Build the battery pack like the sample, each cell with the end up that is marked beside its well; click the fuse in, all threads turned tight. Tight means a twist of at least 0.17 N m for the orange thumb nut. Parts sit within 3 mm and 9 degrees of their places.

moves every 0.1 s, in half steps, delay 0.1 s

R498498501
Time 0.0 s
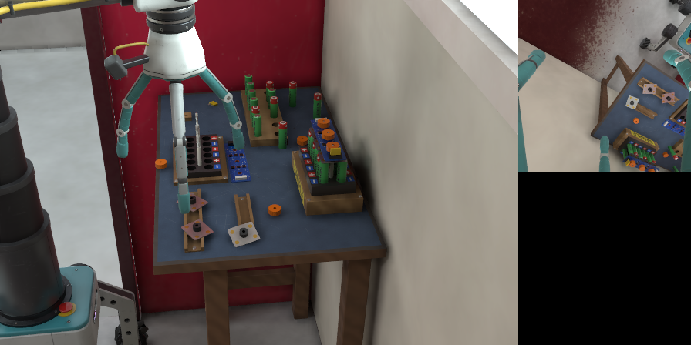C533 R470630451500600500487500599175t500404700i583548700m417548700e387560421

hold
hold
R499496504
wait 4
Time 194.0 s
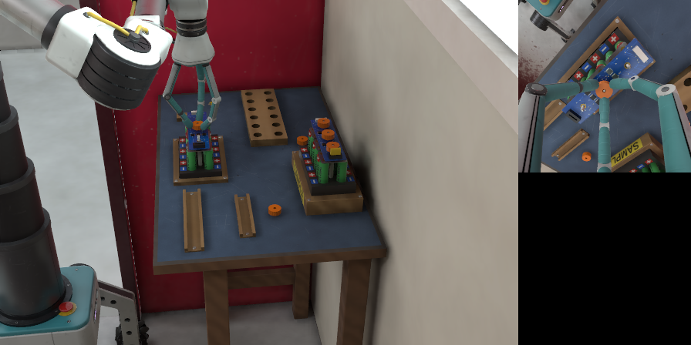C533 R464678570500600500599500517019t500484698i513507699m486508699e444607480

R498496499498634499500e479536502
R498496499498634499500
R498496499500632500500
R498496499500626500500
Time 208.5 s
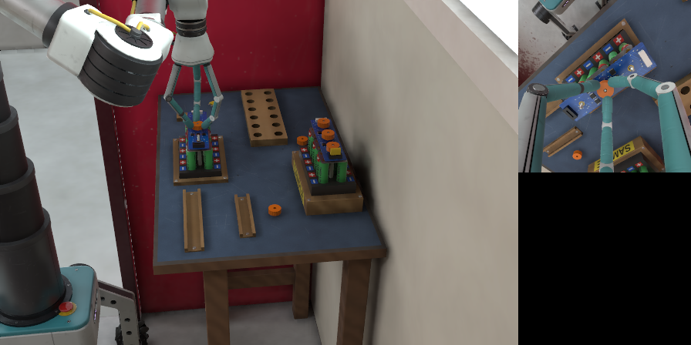C533 R464678570500600500596500529017t500486698i515503699m489511699e445606480

R500498500498556499500
R500496500498548499500i467502488m518472488
R498498501500496500500
Ri467503488m517471488
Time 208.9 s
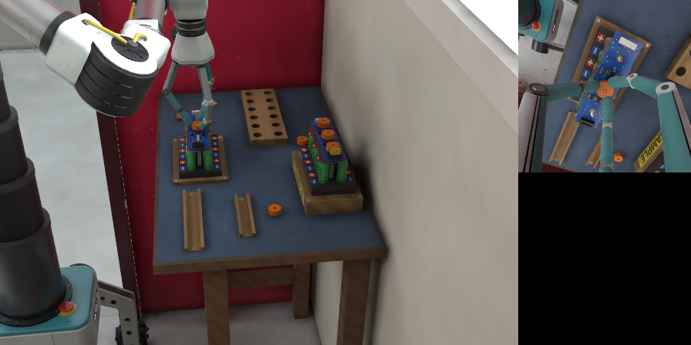C533 R464678570500600500600500496017t500486698i514504698m488511699e444609481

hold
hold
hold
Rt501515495i474499491m519479490
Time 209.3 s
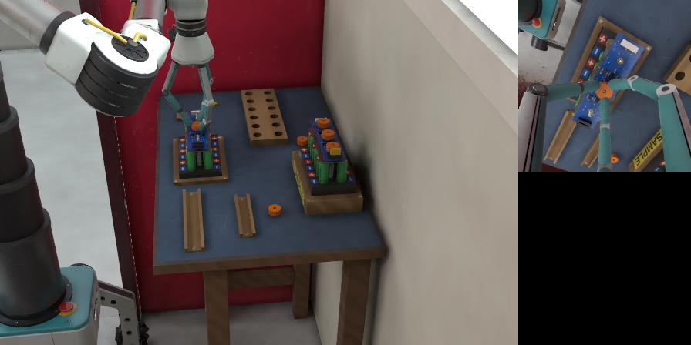C533 R464678570500600500600500507017t500486698i512506698m485509699e444608481

Rt500506498i489500497m508490497
Rt500499500i500501500m499500500
Rt500499500i501501500m499500500
Rt500499500i501502500m498500500
Rt500499500m498500500
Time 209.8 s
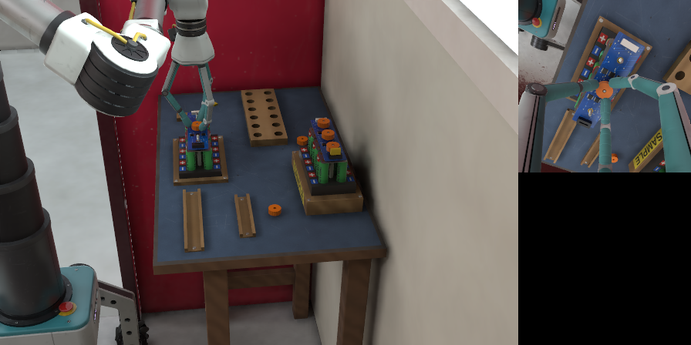C533 R464678570500600500600500507022t500483699i516506699m484510700e444608481

Rt500497500i502503500m496502500
Rt500497500m497501500
hold
Rt500498500i501502500
